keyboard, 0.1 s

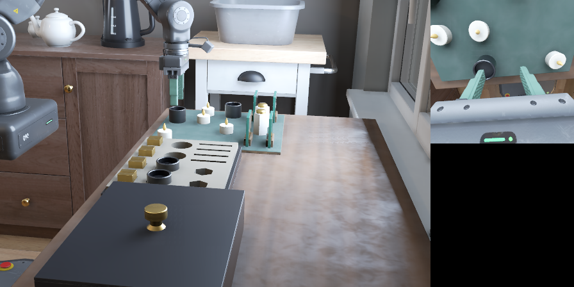R -99 378 1497, 0 100 -1, -14 -1 -99, 61. Base. Camera 464, 0 32 95, 100 -1 0

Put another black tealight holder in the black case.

> a1 f4 w13
